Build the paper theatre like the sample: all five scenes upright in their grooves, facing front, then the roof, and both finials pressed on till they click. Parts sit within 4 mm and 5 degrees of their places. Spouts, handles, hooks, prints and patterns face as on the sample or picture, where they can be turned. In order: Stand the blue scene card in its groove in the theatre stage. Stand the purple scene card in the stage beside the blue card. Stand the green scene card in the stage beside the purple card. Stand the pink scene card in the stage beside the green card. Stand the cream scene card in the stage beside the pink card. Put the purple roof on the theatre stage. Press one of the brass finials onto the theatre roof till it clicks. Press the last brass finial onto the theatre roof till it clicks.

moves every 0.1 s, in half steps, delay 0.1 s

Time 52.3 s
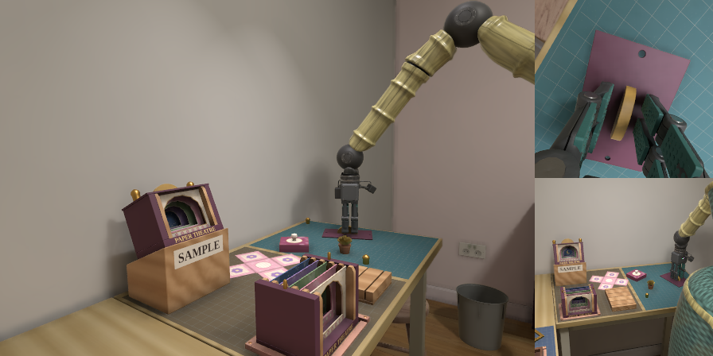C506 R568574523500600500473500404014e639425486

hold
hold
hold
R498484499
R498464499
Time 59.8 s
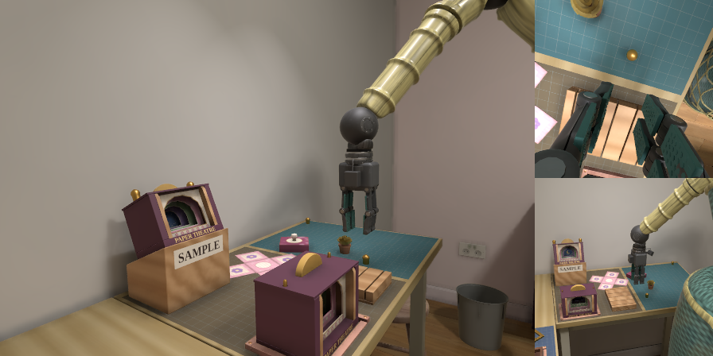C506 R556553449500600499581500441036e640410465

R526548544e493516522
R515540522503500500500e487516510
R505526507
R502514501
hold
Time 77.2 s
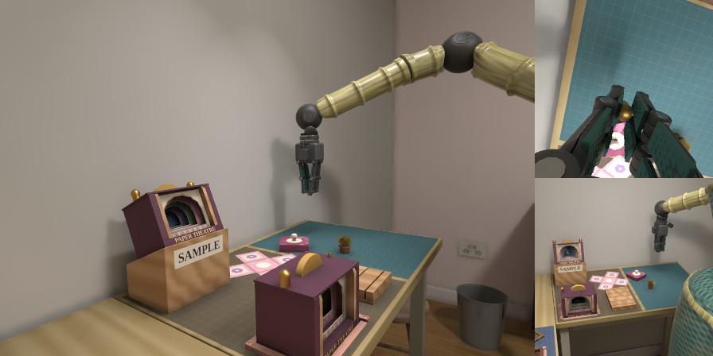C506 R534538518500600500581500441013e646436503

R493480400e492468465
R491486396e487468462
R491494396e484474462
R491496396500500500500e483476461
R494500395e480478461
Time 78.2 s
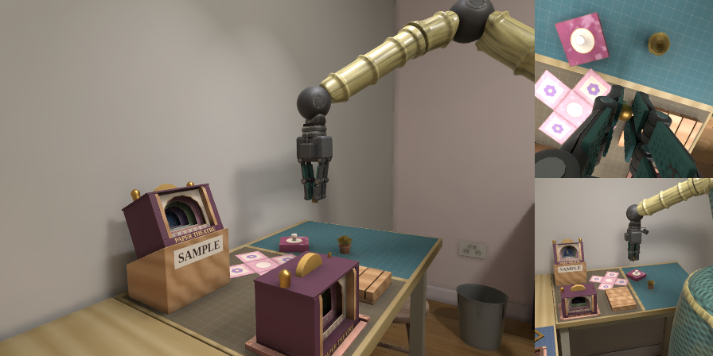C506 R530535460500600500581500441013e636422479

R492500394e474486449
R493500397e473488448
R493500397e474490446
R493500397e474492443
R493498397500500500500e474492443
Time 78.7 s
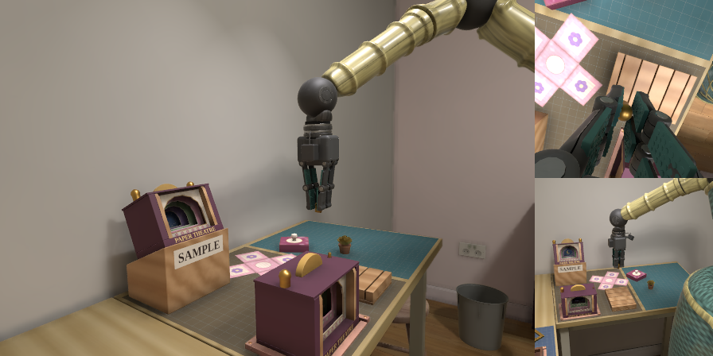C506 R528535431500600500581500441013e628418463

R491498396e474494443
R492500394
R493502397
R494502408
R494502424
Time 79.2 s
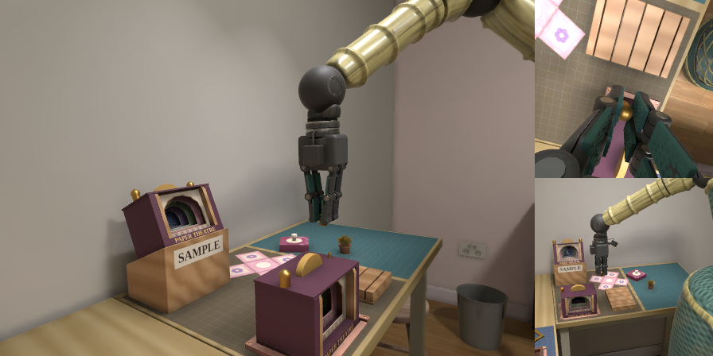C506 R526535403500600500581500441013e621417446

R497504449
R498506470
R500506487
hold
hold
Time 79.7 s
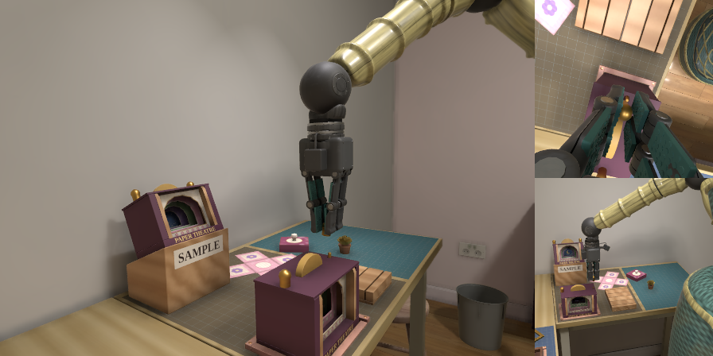C506 R526537395500600500581500441013e619418441

hold
hold
R497500500500500497500
R496500502498500493500
R494500501496500486500
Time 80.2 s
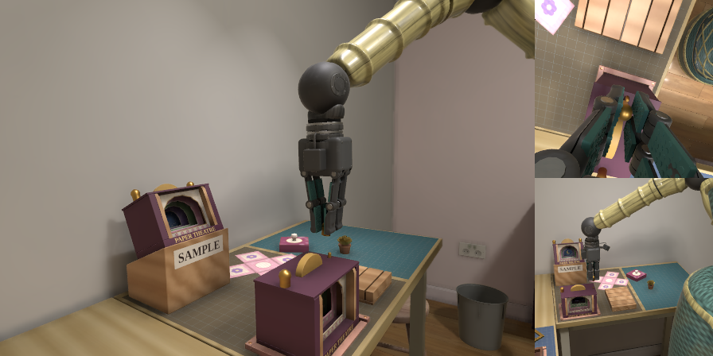C506 R526537395503600499581497441013e618419441

R493500499495500483500
R494502501497500488500
R497502500498500493500
R498498499
hold
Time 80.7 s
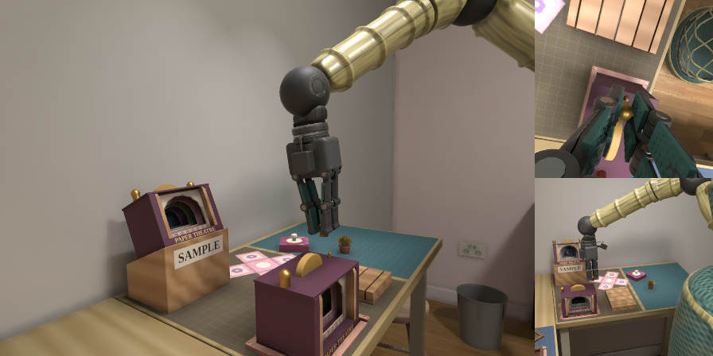C506 R524537396512599496580488441013e614424443

hold
R504508495
R508518493
R511526493
R509528492
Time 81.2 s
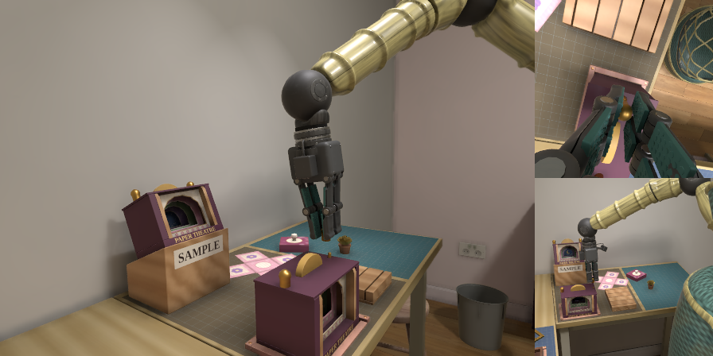C506 R526540394512599497580488442013e613425443

R507526495e492512504
R503522500
R500516500
R500512500
hold
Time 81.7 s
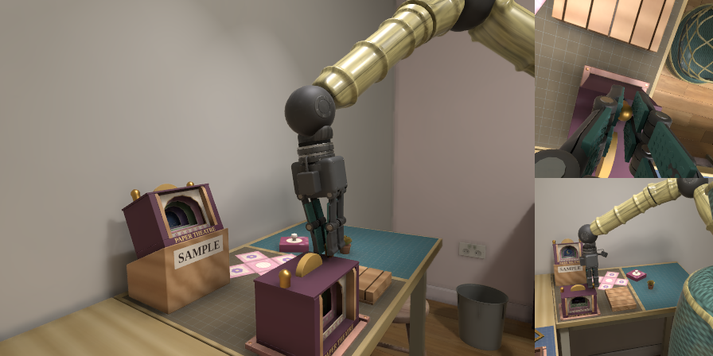C506 R526546394512599496580488441013e611427443

R500502500
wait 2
R500510500
R500520500
R500526500
R500534500
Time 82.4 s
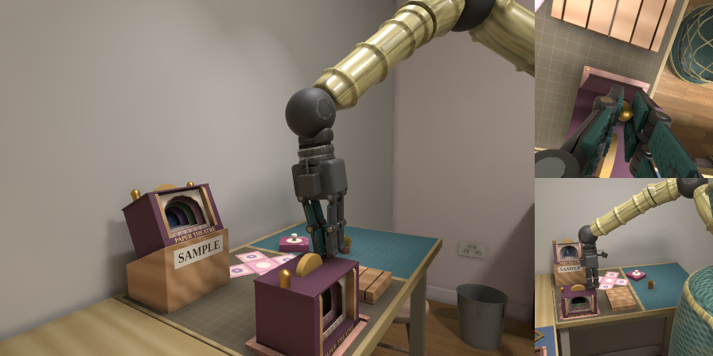C506 R526546394512599496580488441013e611427443

hold
hold
hold
hold
R498510499
R498498499
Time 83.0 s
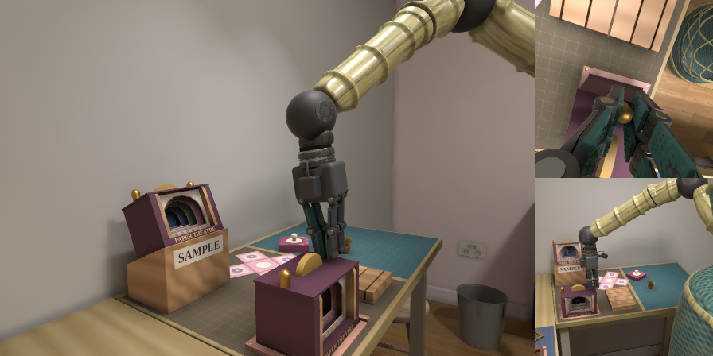C506 R526547394512599496580488441013e611428443

R500494500
R500492500
hold
hold
hold
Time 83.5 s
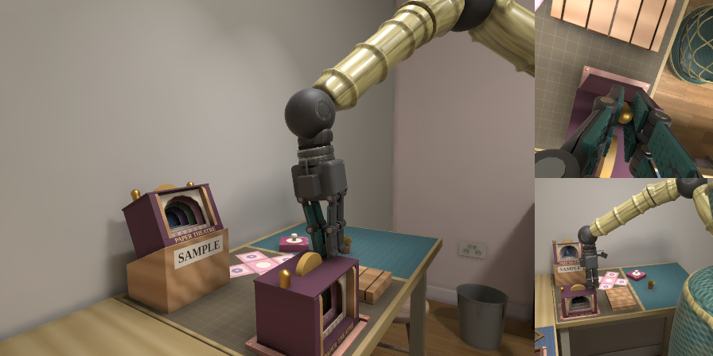C506 R526547394512599497580488441013e611427442

R500500500
R500504500500500500515
hold
hold
hold
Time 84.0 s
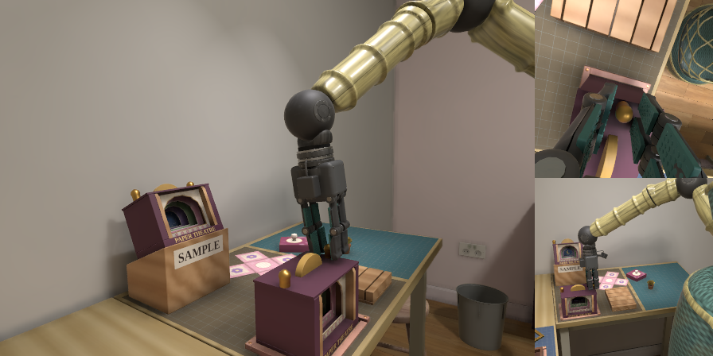C506 R526547394512599497580488441028e611428443

R501496498
R501482498
R503462500
R506438499
R512424497
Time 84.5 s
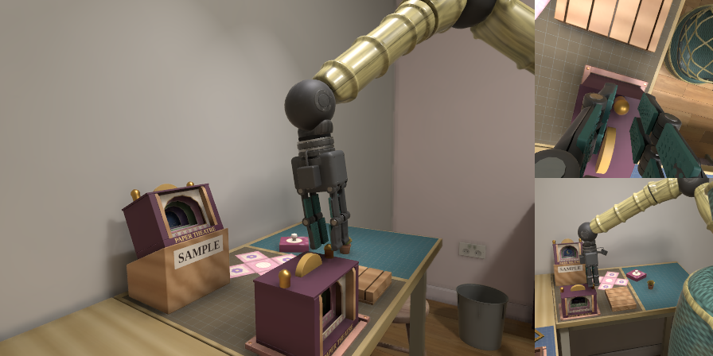C506 R527539394512599497580488442028e614424443

R542430490
R572446483500500500532e557448512
R589454482e563446514
R593460482e565448511
R586466482
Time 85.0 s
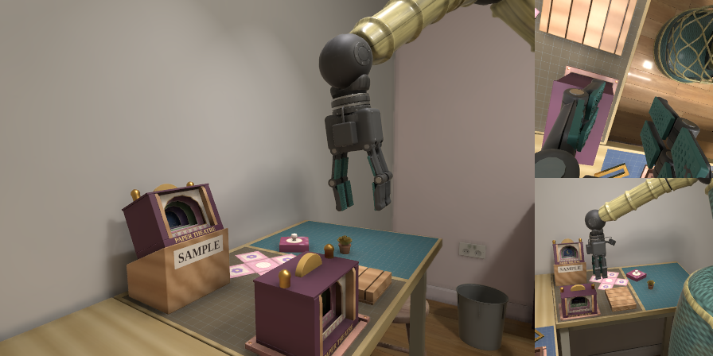C506 R546524390511599497580489442060e630409445

R574472485
R553480488
R531490494
R512496497
hold
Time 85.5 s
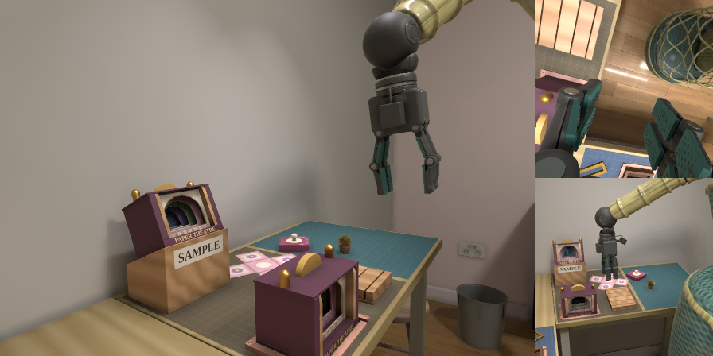C506 R558519387512599497580489442060e640403446

hold
hold
hold
hold
hold
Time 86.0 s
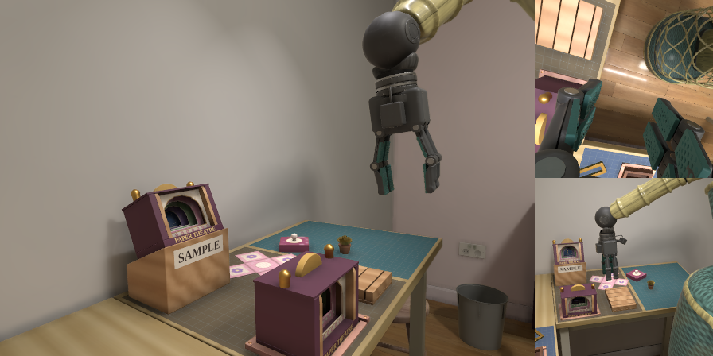C506 R558519387512599496580488442060e640403446

hold
hold
hold
hold
hold
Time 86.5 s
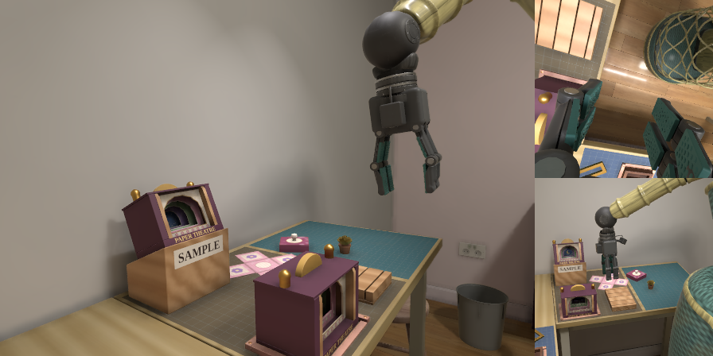C506 R558519387512599497580488442060e640403446

done
